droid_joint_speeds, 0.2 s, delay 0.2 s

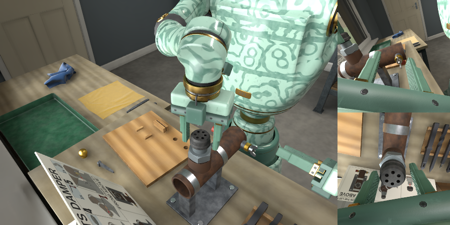R joints 90 -15 -62 49 114 -136 -88, 533 89 237, 1 0 -100, -30 95 0, 56. L joints 12 38 0 95 164 -109 100, 392 230 175, -5 -100 1, -83 4 -55, 47. Torso joints 320. Base. Camera 847 306 609, -56 -55 -62, -67 74 -5

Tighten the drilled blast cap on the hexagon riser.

[0.01, 0.01, 0.00, 0.00, 0.01, -0.01, -0.01, 0.85, 0.00, 0.00, 0.00, 0.00, 0.00, 0.00, 0.00, 0.57, 0.000, 0.000, 0.000, 0.00]
